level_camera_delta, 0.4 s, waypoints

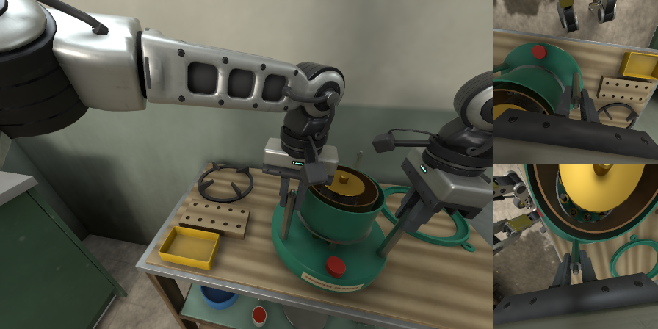R 286 272 216, 0 100 0, 28 0 96, 17. L 86 270 258, 0 100 0, -95 0 30, 17. Base. Camera 455, 0 58 82, 100 0 0

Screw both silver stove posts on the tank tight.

R500500500500448500515 L499500499500602500493 B500500500
